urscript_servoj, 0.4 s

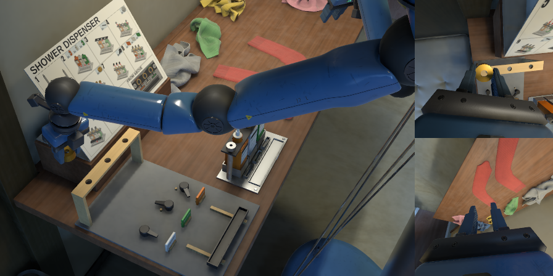R joints 39 -5 142 0 -112 0, 346 -435 1121, 33 -28 -90, 64 77 0, 32. L joints 15 54 39 8 -79 149, 747 365 1056, 26 -8 -96, -27 -96 0, 36. Torso joints 815. Base. Camera 90 928 1910, 31 -63 -71, -89 -45 1
servoj([0.6870, -0.0810, 2.4755, -0.0044, -1.9522, 0.0001]) # right
rq_move(169) # right
servoj([0.2662, 0.9349, 0.6805, 0.1463, -1.3803, 2.5964]) # left
rq_move(157) # left
set_torso([0.815])
set_base([0.000, 0.000, 0.0000])

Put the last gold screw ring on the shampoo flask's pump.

servoj([0.6696, -0.0697, 2.4576, -0.0154, -1.9494, 0.0101]) # right
servoj([0.2635, 0.9832, 0.5710, 0.1463, -1.3247, 2.5908]) # left
rq_move(255) # left
set_base([-0.045, -0.001, 0.0052])
